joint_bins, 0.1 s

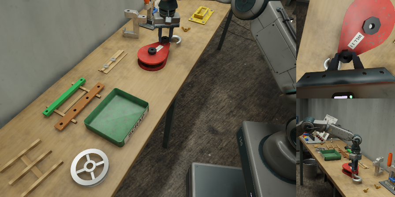R joints 59 55 18 57 -16 69 36, 477 -526 73, -1 -2 -100, 98 19 -1, 36. Torso joints 464. Camera 465 313 639, 7 -63 -77, -99 -12 1

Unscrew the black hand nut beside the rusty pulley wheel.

133 129 139 129 118 129 93 61 128
